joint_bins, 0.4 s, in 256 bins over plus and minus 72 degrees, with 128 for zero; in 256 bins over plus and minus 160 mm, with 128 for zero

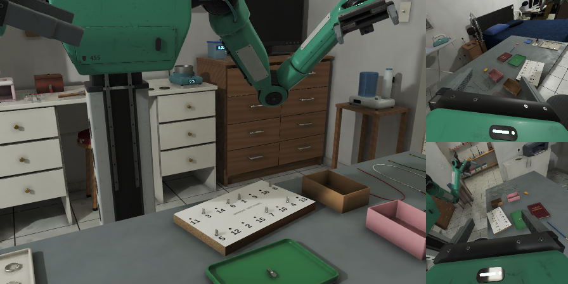R joints 41 30 -14 103 -74 90 -34, 560 -144 1150, -7 93 -36, 99 2 -15, 110. L joints -21 36 69 124 108 -87 121, 352 516 1133, 77 -54 -33, -63 -69 -36, 110. Torso joints 675. Camera 1067 -160 1151, -88 36 -30, 38 93 -1

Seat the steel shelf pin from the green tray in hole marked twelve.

128 128 128 128 128 128 128 255 137 126 112 123 123 128 99 255 127
